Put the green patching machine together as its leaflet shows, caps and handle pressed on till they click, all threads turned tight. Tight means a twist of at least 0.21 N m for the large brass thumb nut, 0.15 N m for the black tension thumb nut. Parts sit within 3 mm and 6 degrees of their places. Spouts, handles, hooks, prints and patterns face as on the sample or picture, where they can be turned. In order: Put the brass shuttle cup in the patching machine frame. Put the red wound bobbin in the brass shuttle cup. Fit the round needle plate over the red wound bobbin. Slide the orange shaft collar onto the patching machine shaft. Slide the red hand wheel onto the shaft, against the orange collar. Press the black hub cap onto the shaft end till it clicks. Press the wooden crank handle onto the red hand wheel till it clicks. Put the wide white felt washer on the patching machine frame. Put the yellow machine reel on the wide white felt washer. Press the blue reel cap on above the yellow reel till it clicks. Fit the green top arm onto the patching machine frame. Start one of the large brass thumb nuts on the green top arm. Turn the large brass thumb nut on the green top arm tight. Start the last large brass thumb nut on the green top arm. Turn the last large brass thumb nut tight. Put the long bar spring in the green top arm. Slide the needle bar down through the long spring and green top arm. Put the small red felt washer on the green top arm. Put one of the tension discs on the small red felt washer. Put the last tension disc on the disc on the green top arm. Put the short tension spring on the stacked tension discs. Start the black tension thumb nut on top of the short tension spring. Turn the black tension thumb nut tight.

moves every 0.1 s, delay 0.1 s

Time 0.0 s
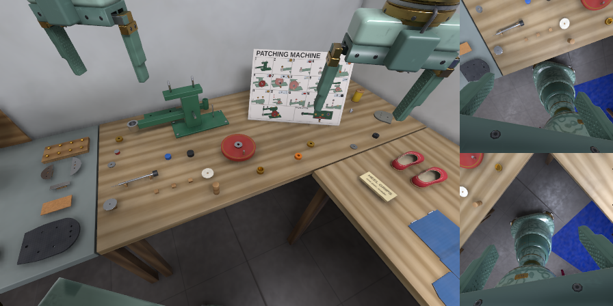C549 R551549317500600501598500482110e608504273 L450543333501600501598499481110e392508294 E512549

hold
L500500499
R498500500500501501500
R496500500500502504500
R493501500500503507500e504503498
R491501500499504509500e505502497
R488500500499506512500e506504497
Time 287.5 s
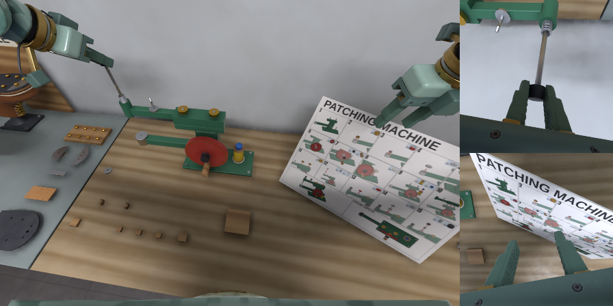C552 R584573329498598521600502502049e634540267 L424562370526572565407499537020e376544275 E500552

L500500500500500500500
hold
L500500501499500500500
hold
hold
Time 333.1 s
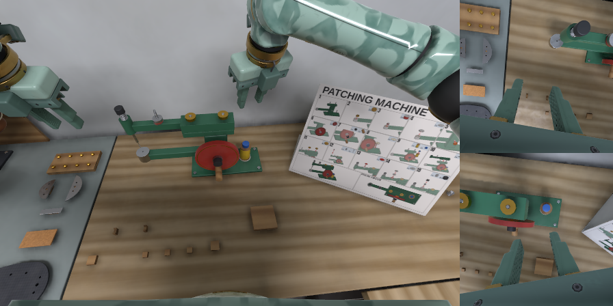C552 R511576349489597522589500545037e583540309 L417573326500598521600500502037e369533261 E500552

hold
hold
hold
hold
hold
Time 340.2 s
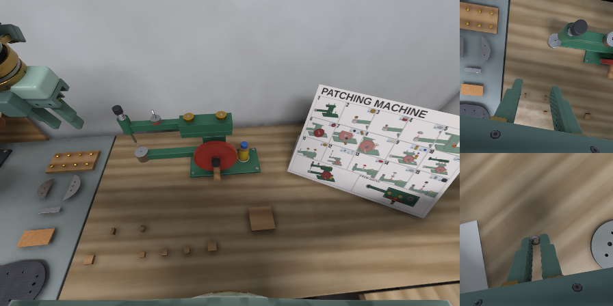C552 R688634328518588544592501460013e638553252 L417573326500598521600499502037e369533261 E500552

R522442509
R516441512
R509440516
R500441520500499500500
R490444524499497500500
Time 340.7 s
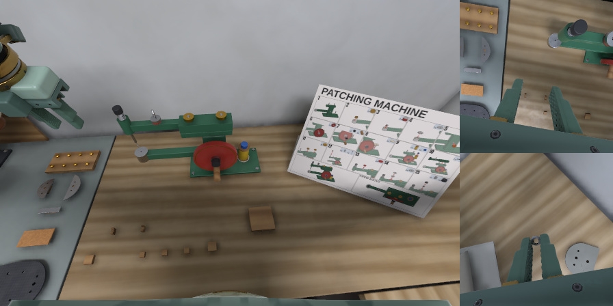C552 R696603335518588544592501460013e637547258 L417573326500598521600499502037e369533262 E500552

R481447526498495500500
R472452528498492500500
R464456529498490500500e495484518
R458462529498489500500e495485515
R453467529498488500500
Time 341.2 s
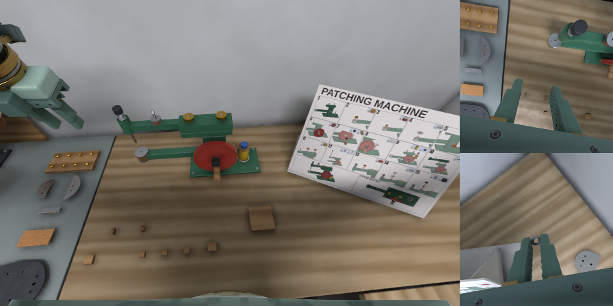C552 R683576349513589543596500473013e634539267 L417573326500598521600499502037e369533262 E500552

R449472527498487501500
R446475527498487501500
R444479525498488501500
R442482523498488501500
R441485522499487501500
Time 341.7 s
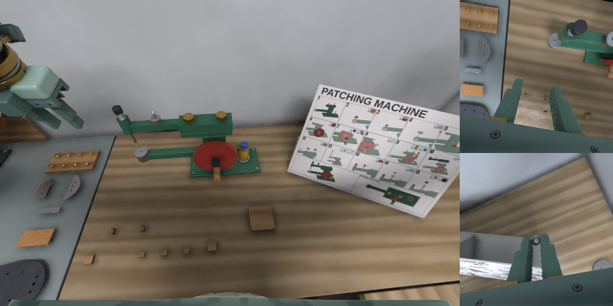C552 R655562362503591541600499495013e629536275 L417573326500598521600499502037e370533261 E500552

R440487521499487501500
R439489519499488501500
R438490518499488501500
R437492516499487501500e486495517
R438494515500487501500e486495516
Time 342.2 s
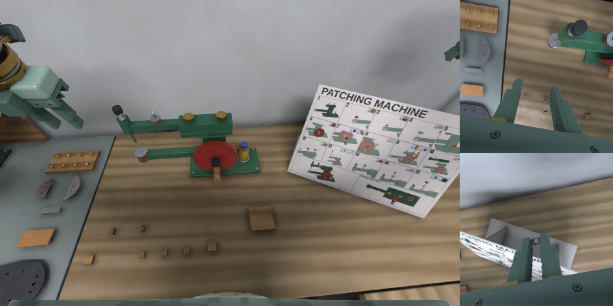C552 R622556372493592539598500518013e623534284 L417573326500598521600499502037e370533261 E500552

R437495514500488501500
R436496512500488501500
R436497511501487501500
R436498510501487501500
R436500508501488501500
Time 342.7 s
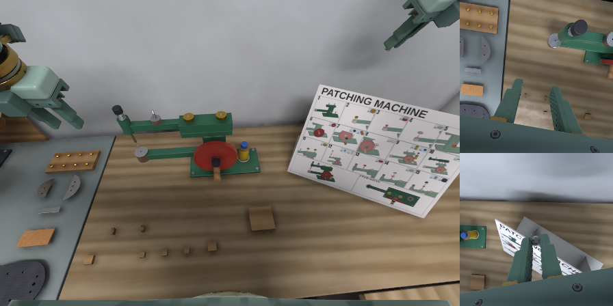C552 R588554378484592537592500540013e613533294 L417573326500598521600499502037e370533261 E500552

R436500507501488501500
R436501506501488502500
R435501505502488502500
R436503504502488501500
R436503502502487501500
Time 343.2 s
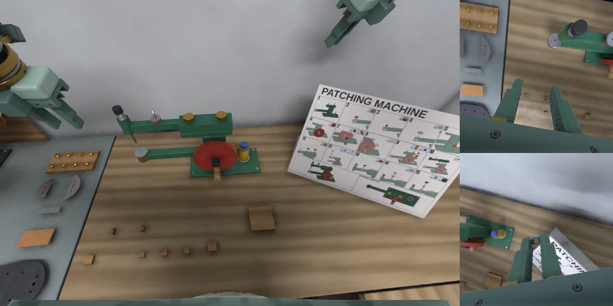C552 R554555381474590534581501559013e598534304 L417573326500598521600499502037e370533261 E500552

R435504501502488502500
R436504500503488502500
R436505498503490501500
R437506497502492501500
R436507495502494501500
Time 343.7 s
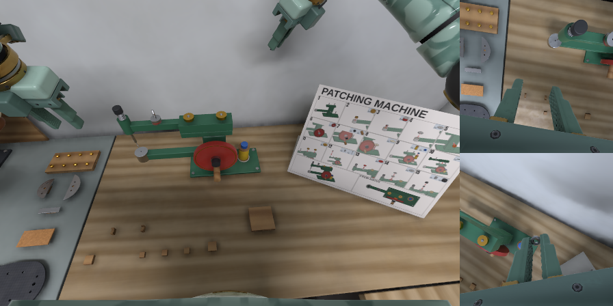C552 R520558380466589531567500574013e579535310 L417573326500598521600499502037e370533261 E500552

R437508494502496501500
R437508492501498501500
R438509491
R439510489
R439511487
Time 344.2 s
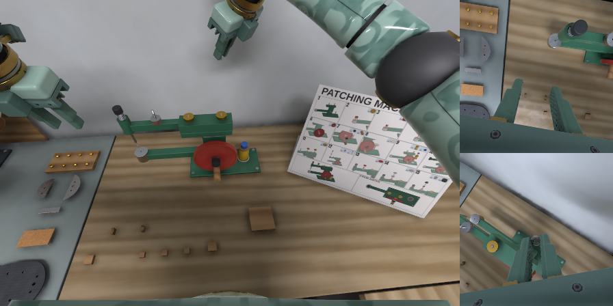C552 R486563376463588530563500578013e555536312 L417573326500598521600499502037e370533261 E500552

R440512484e454497492
R442514482
R445516478
R450518474
R462520472
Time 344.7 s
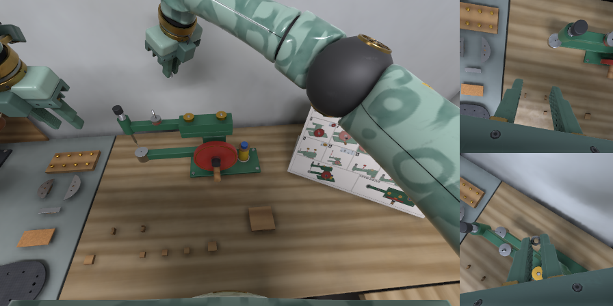C552 R456571366463588530563500578013e531537305 L417574326500598521600499502037e370533261 E500552

R476520472
R491516476
R501512482
R504507490
hold
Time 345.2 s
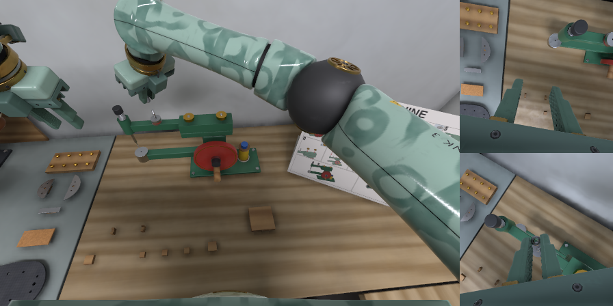C552 R448580354463588531563499578013e534542306 L417573326500598521600499502037e370533261 E500552

hold
hold
R501499499
R501500499
R502502498
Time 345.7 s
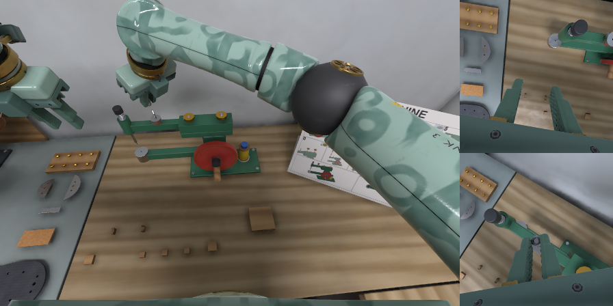C552 R448580353463588530563500578013e534542306 L417573326500598521600499502037e370533261 E500552

R502503498
R502503498
R501504499499500500500
R501505499
R500505499
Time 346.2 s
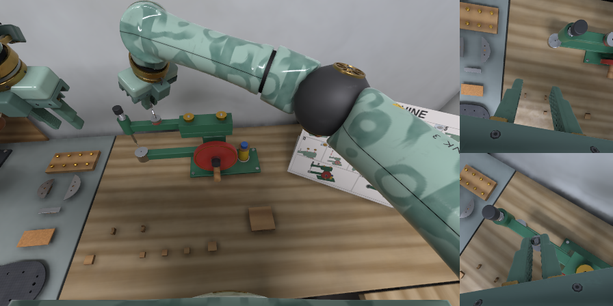C552 R449582353463588530563500578013e535544307 L417573326500598521600499502037e370533261 E500552

R500505500
R500505500
R500499500
hold
hold
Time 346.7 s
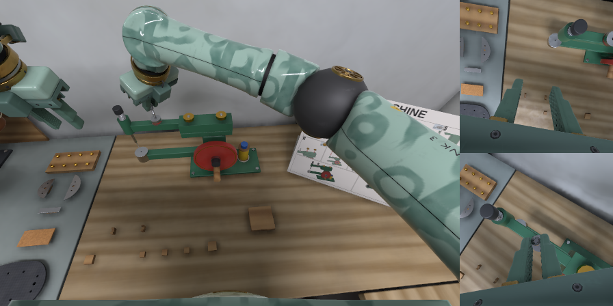C552 R449582353463588530563500578013e535544307 L417574326500598521600499502037e370533261 E500552

R501500499
hold
hold
R501500500
R502501500
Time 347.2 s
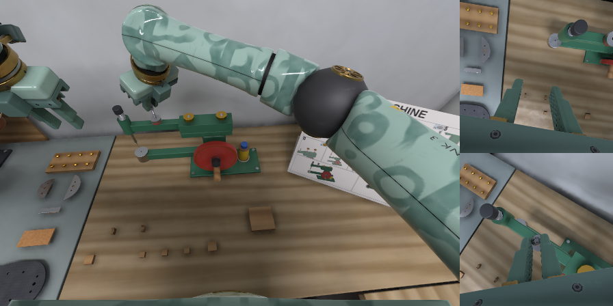C552 R449583353463588529563500578013e535544307 L417573326500598521600499502037e370533261 E500552

R503501499
hold
R501501499
R500501499
R499501499
R498501500
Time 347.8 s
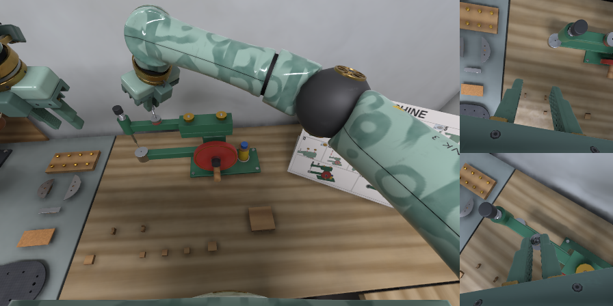C552 R449583353463588530563500578013e536544307 L417573326500598521600499502037e370533262 E500552

R497501500
R497501501
R498501501
R499501501
R499501501
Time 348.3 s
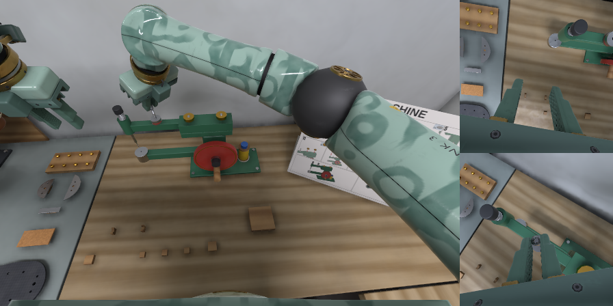C552 R448583353463588529563500578013e534544307 L417573326500598521600499502037e370533262 E500552

R499501502
hold
hold
R501501500
R502501499
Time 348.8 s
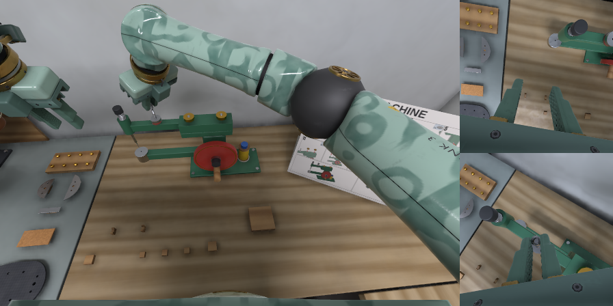C552 R448583354463588529563500578013e534544306 L417573326500598521600499502037e370533262 E500552

R502501498
R502501498
hold
hold
hold
R502501499
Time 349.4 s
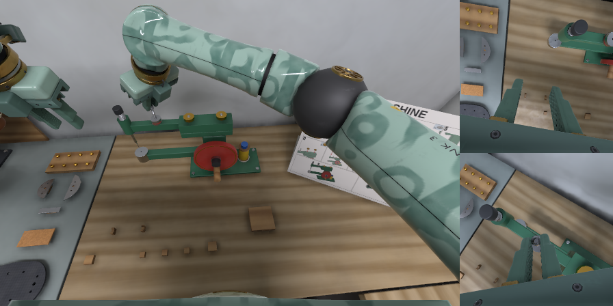C552 R449583353463588530563500578013e535544307 L417573326500598521600499502037e370533261 E500552

R503501499
R503501499
R503501498
R501501498
R499501498
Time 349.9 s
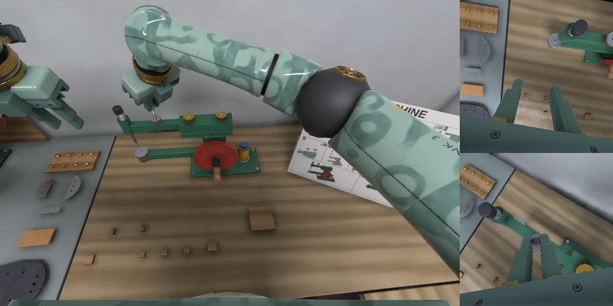C552 R450583353463588530563500578013e536544307 L417573326500598521600499502037e370533261 E500552

R497501498
hold
R497500500
R497499501
R497499501
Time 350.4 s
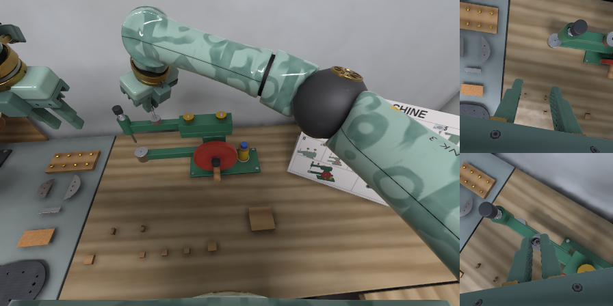C552 R449583353464588529563500578013e534544307 L417573326500598521600499502037e369533262 E500552

R498499502
R498499502
R499500502
R500500502501500500500
R502500501
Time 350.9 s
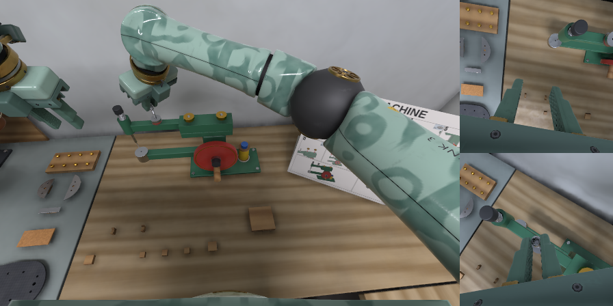C552 R448583354463588530563500578013e534544306 L417573326500598521600499502037e370533262 E500552

hold
R503500499
R502500498
R501500498
hold
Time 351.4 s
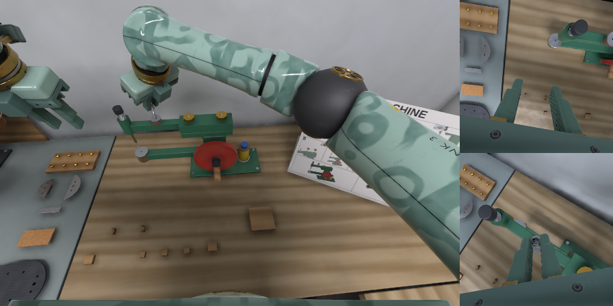C552 R449583353463588530563500578013e535544307 L417573326500598521600499502037e370533261 E500552

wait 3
R501500500
R501502501
R501504501
R500500500500500500500
hold
hold
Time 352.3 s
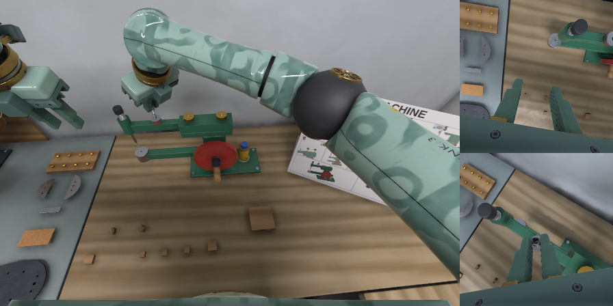C552 R449583353463588530563500578013e535545307 L417573326500598521600499502037e370533262 E500552

R501499500
hold
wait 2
R501500500
R502501500
R503501499
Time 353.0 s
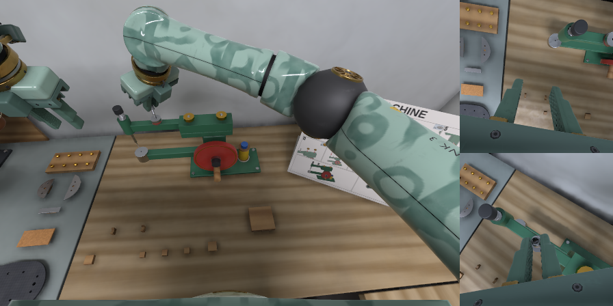C552 R449583353463588530563500578013e535545307 L417573326500598521600499502037e370533262 E500552

R503501499
R502501499500500499500
hold
R500500500
hold
R499499501
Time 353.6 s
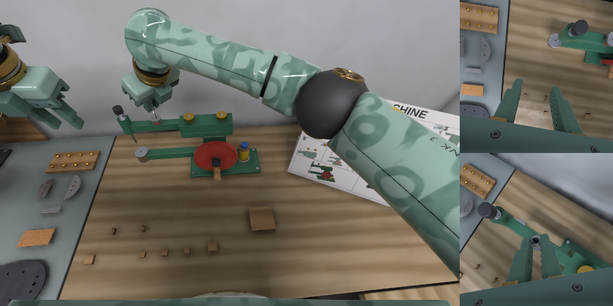C552 R449583353463588530563500578013e535545307 L417573326500598521600499502037e370533262 E500552

R499500501
R499500502
R499500502
R499500503
hold
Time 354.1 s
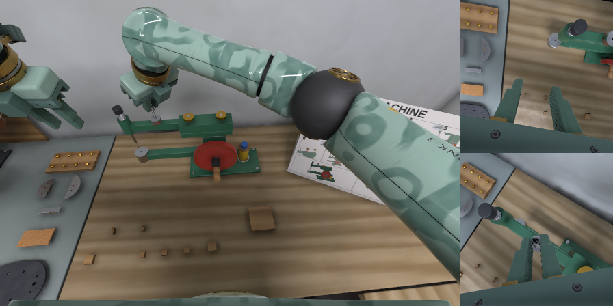C552 R448583353463588529562500578013e534545307 L417573326500598522600499502037e370533262 E500552

hold
hold
R501499502
R501499501
R502500500
hold
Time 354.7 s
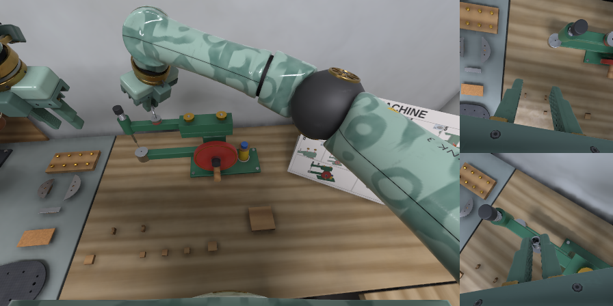C552 R448583353463588529562500578013e534545307 L417573326500598521600499502037e370533262 E500552

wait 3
R501500500
hold
R500502500
R500504500
R501506500
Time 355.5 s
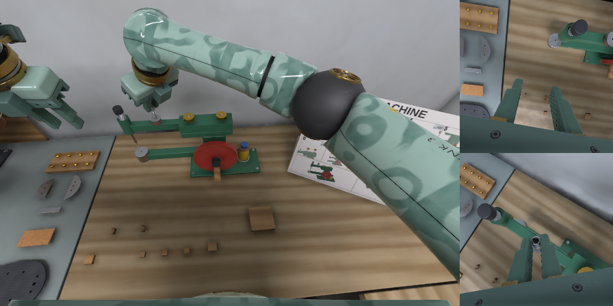C552 R449584353463588530563500578013e534545307 L417573326500598522600499502037e370533262 E500552

R501506500
R500500500
hold
hold
hold
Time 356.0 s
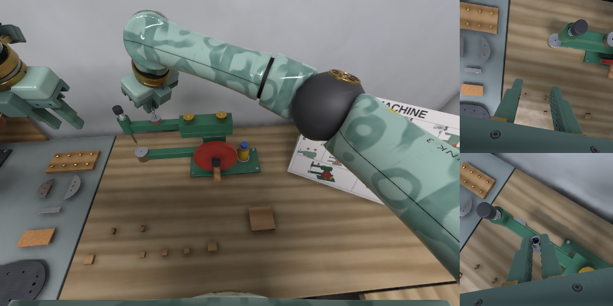C552 R449584353463588530563500578013e535545307 L417573326500598521600499502037e370533262 E500552

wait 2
R501500499
R502501498
R501502498
R500501499
hold
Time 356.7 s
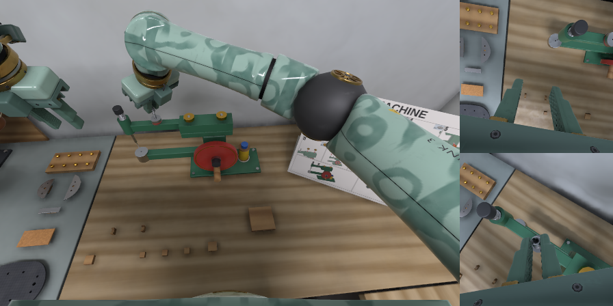C552 R449584353463588530563500578013e535546307 L417573326500598521600499502037e370533262 E500552

R499501500
R500501501
R501501500
hold
hold
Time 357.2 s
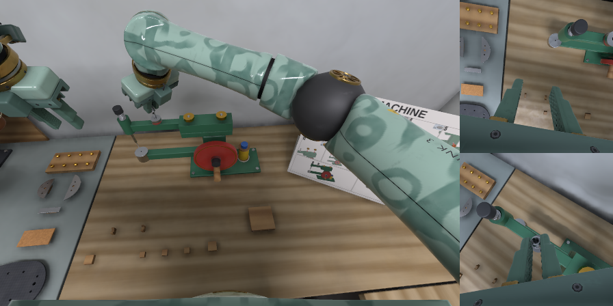C552 R449584353463588530563500578013e535546307 L417573326500598521600499502037e370533262 E500552

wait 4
R500503499
R500506499
R501508499
R500500500
hold
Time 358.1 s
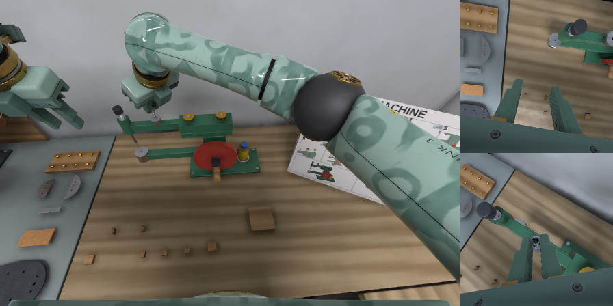C552 R449585353462587531563500578013e535546307 L417573326500598522600499502037e370533262 E500552

R500499500
hold
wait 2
R501500499
R502501499
hold
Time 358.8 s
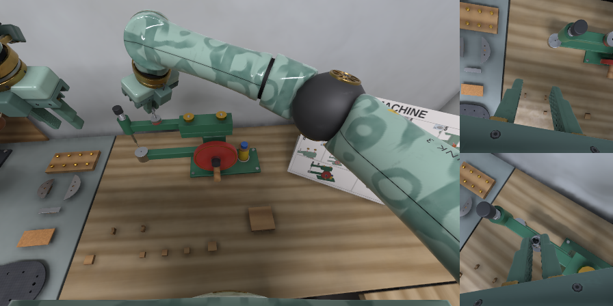C552 R449584353463588530563500578013e536546307 L417573326500598521600499502037e370533261 E500552

R503501498
R502501498
hold
R500500499
R499499500
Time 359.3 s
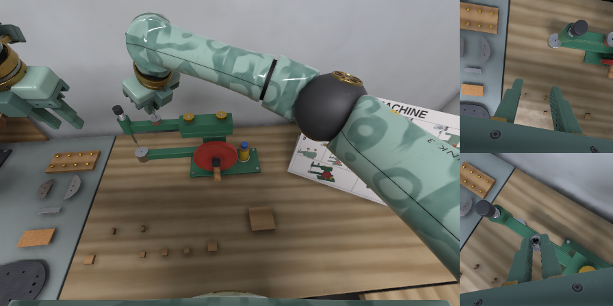C552 R449585353463588530563500578013e536546307 L417574326500598521600499502037e370533261 E500552

R498499500
R498499501
R498500501
R498500502
R497500502
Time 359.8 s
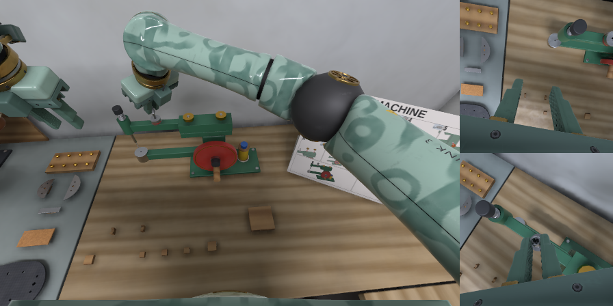C552 R449585353464588529563500578013e534546307 L417573326500598522600499502037e369533262 E500552

R497500503
hold
R498500503
hold
R499500502
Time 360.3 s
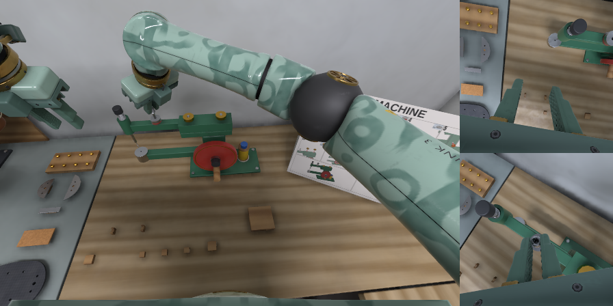C552 R449585353464589529562500578013e534546307 L417573326500598522600499502037e369533262 E500552

R499500501
hold
hold
R499500501
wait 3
R500500500
R500501500
